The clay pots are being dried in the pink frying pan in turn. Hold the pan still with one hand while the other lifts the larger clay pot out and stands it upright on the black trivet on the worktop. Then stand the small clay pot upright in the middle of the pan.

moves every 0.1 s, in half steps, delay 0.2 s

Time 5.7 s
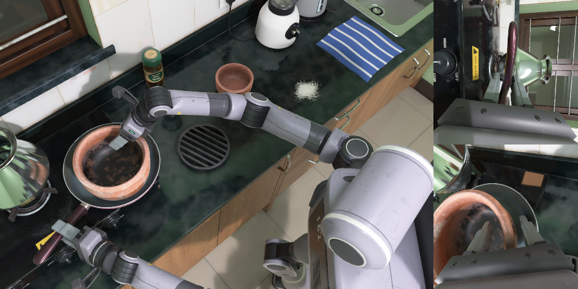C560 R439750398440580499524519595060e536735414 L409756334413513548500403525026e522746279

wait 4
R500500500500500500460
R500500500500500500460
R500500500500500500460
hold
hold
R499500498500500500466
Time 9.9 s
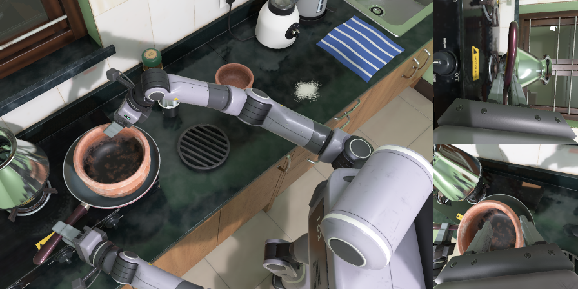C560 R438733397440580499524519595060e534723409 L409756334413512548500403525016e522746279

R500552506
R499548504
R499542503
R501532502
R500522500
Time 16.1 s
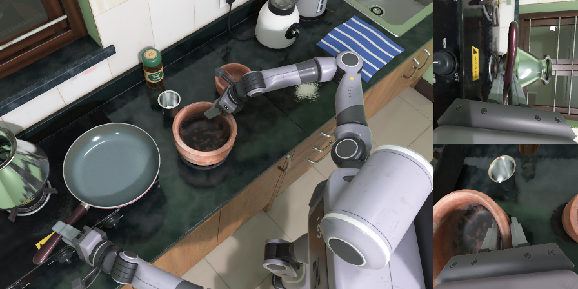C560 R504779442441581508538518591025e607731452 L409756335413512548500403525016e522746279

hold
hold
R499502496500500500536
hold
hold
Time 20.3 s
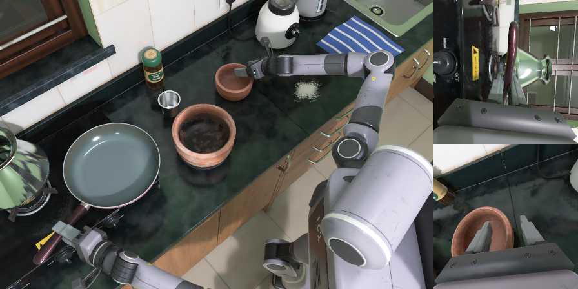C560 R534787497444566550575514565061e628722446 L409756334413512548500403525016e522746279

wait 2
R502500499500500500460
R500500500500500500460
R500500500500500500460
R500500500
hold
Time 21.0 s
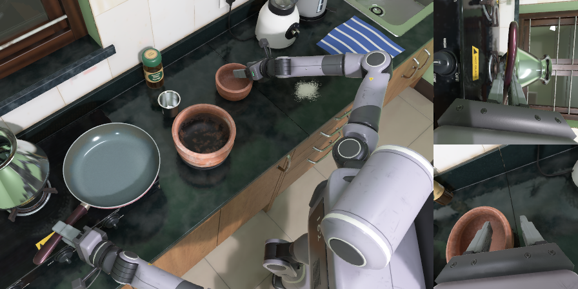C560 R534788498445566550575514564061e627724446 L409756334413512548500403525016e522746279

R500500500500500500460
R500500500
hold
hold
hold
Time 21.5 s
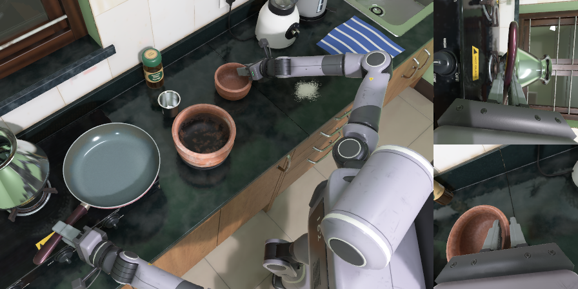C560 R534788498445566550575514564021e627724446 L409756334413512548500403525016e522746279

hold
R500490500
R500476500
R498454501
R500440500
R499446498
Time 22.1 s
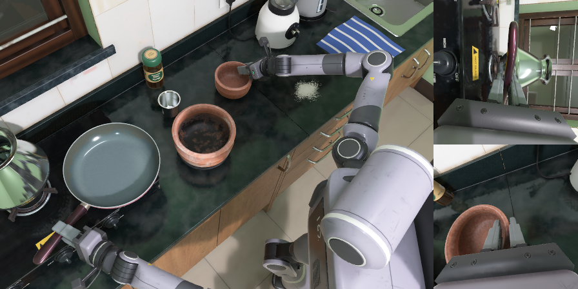C560 R534786498445567551575513564020e627723446 L409756334413512548500403525016e522746279

R499460498
R499480498
hold
hold
R493488492499498503500
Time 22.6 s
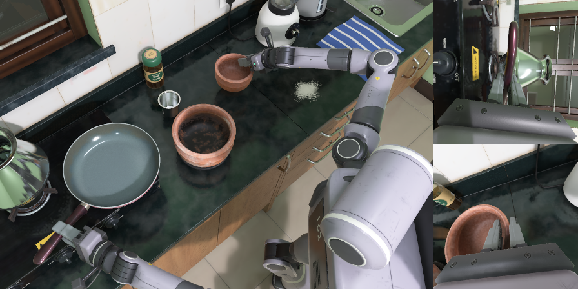C560 R534776498445567551575513564020e630720445 L409756334413512548500403525016e522746279

R481474481499496503500
R465454463499494503500
R452438448499492503500
R443428441501490502500e478516511
R440424438500490500500
R439422436499490503500
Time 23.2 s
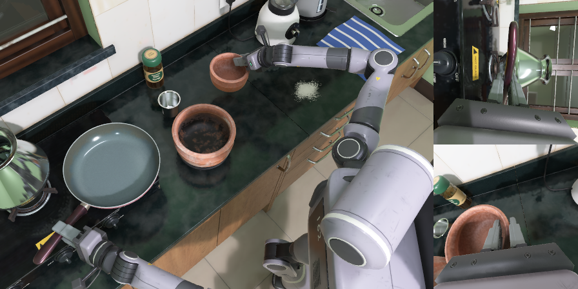C560 R529770493443566549573514567020e628720445 L409756334413512548500403525016e522746279

R440424438499490503500
R439428436499490503500
R436434433499488503500
R430448428501488502500
R427464425501488502500
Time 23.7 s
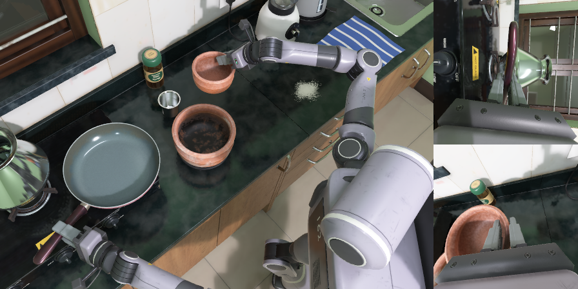C560 R512749475439567543566514574020e616726450 L409756334413512548500403525016e522746279

R421478420499488503500
R420484417499486503500
R420488415499486503500
R420488417499486503500e398518477
R420488417498486501500e404510470
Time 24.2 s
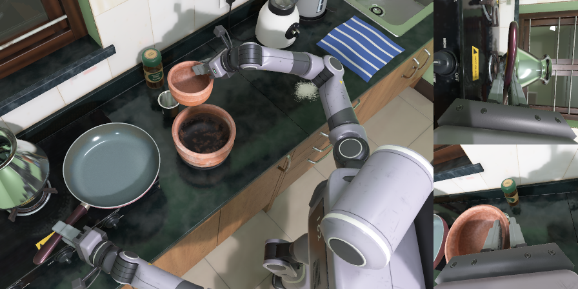C560 R494740457435566537559514580020e591737451 L409756335413512548500403525016e522746279

R421488414501486502500e406506463
R422490416501486502500e413506459
R422494416499486503500e418500455
R422496416498486501500
R422496416499486503500
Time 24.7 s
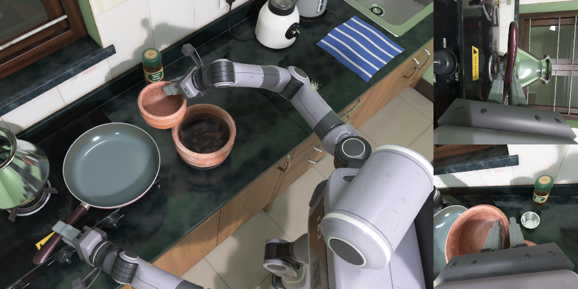C560 R471738432430566528547513587020e565740443 L409756335413512548500403525016e522746279

R422496416499486503500
R423498418499486503500
R426504421498486501500
R433510429499488503500
R445528442499490503500
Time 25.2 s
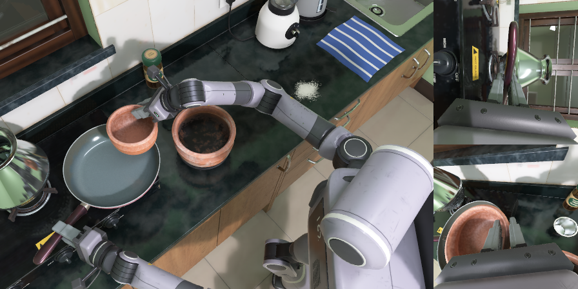C560 R450738410428566519536513592020e546739428 L409756335413512548500403525016e522746279

R458542455499492503500
R472552471498494501500
R481550479
R490542489
R496530495
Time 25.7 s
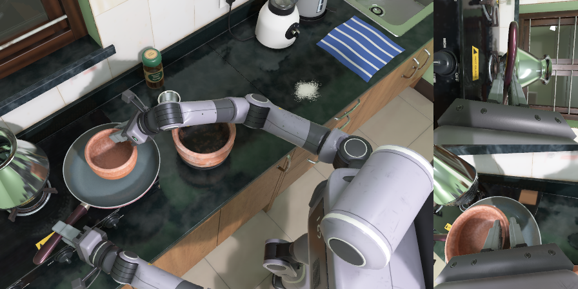C560 R438745397426566514529513595020e537740417 L409756335413512548500403525016e522746279

R500518500
R502510499
R502504499
hold
hold
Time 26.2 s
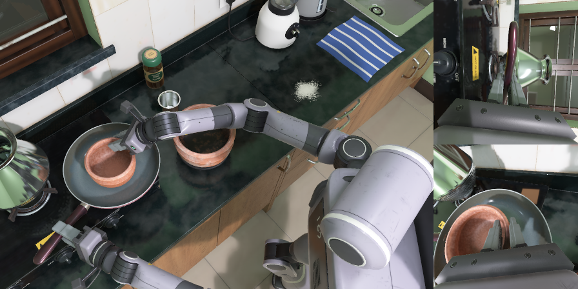C560 R435754395426566513528513595020e537744416 L409756334413512548500403525016e522746279

R500504500499498498540 L500500500500500500540
L500500500500500500540
L500500500500500500540
L500500500500500500540
L500500500500500500533
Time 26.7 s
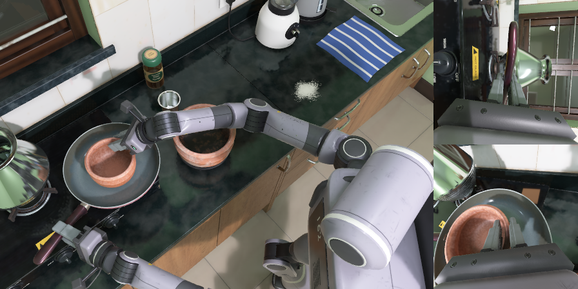C560 R435754395426566512528514595027e538744416 L409756334413512548500403525018e522746279

hold
hold
hold
hold
hold
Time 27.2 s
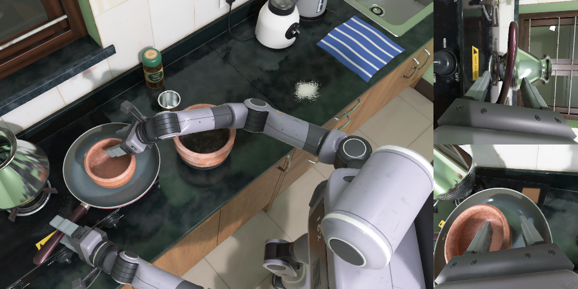C560 R436755395426566512528514595060e538744416 L409756334413512548500403525066e522746279

R502494499 L501498496500502500500
R508484498 L507496496503506501500
R516468497 L519496494503512501500
R524450496 L536494488503520503500e507580451
R535438493501500502500 L553490483504526505500
R550436486501500504500 L567490478506530506500
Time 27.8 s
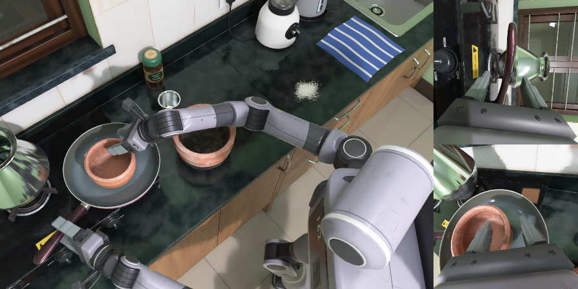C560 R438750394426566512528514595060e538743417 L411755333416511553502403524066e523753276

R564442483502500508500 L575484473506528506500
R579446478503500510500 L582480469504522505500
R587452476504500511500 L582476467501514504500
R586456474504500511500 L575476467501508502500
R571466479503500510500 L559480474
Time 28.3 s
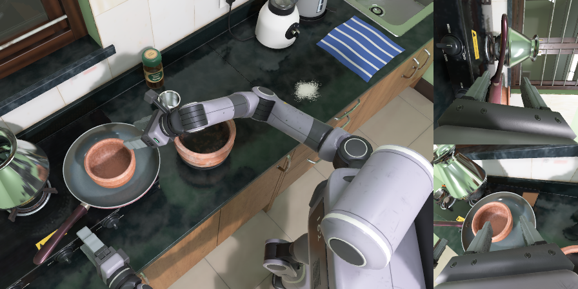C560 R451736391423562513527514595060e542739423 L427752327428505569510402518066e528773260

R549476484502500508500 L537486484
R529488493 L516492493
R511496496 L505498496
hold
hold
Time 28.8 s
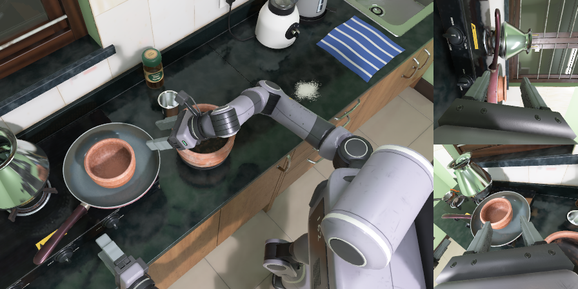C560 R468727386418555514526514596060e546738428 L440747321430505571511402517066e533782254

hold
hold
hold
hold
hold
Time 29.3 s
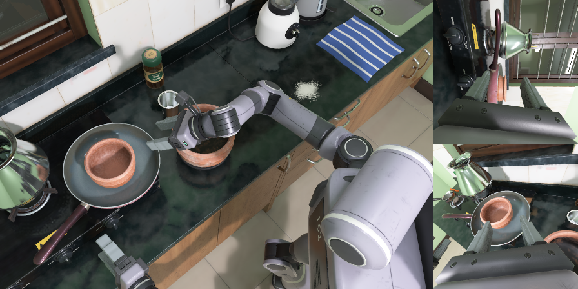C560 R468727386418555514526514596060e546738428 L440747321430504571511402517066e534782253

hold
hold
